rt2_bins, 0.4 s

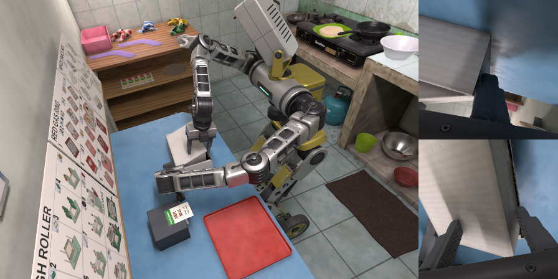R 439 63 98, 21 -1 -98, -98 5 -21, 70. L 559 77 51, -20 -77 -60, 98 -18 -10, 0. Base. Camera 598 783 832, -20 -70 -68, -93 36 -9

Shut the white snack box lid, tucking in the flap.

0 123 128 123 130 161 128 75 128 128 128 128 128 128 254 128 128 128
